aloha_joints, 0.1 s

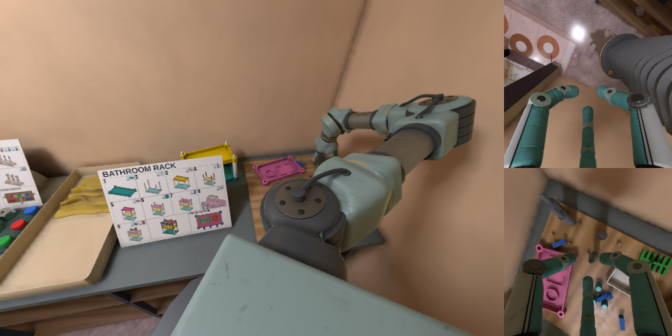R joints 76 129 -106 92 -119 61 18, 9 -787 162, -2 -35 -94, -46 83 -31, 41, tips 0 -29 147, 24 14 147, -25 14 147. L joints 110 73 -81 135 -114 133 -72, 299 324 361, 0 0 -100, 0 -100 0, 34, tips 0 25 146, 21 -12 147, -21 -12 147. Torso joints 488. Base. Head -67 43. Camera 55 -78 679, 29 -68 -68, -92 -39 0
[1.919, 1.271, -1.414, 2.363, -1.988, 2.314, -1.263, 0.24, 0.000, 0.025, 0.146, 0.021, -0.012, 0.147, -0.021, -0.012, 0.147, 1.329, 2.246, -1.846, 1.608, -2.073, 1.067, 0.307, 0.29, 0.000, -0.029, 0.147, 0.024, 0.014, 0.147, -0.025, 0.014, 0.147, 0.488, 0.000, 0.000, 0.000, -1.166, 0.745]

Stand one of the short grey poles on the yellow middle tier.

[1.920, 1.271, -1.414, 2.362, -1.988, 2.315, -1.263, 0.24, 0.000, 0.025, 0.147, 0.022, -0.012, 0.147, -0.022, -0.012, 0.147, 1.376, 2.234, -1.900, 1.592, -2.098, 1.051, 0.322, 0.30, 0.000, -0.029, 0.147, 0.025, 0.014, 0.147, -0.025, 0.015, 0.147, 0.488, 0.000, 0.000, 0.000, -1.165, 0.745]
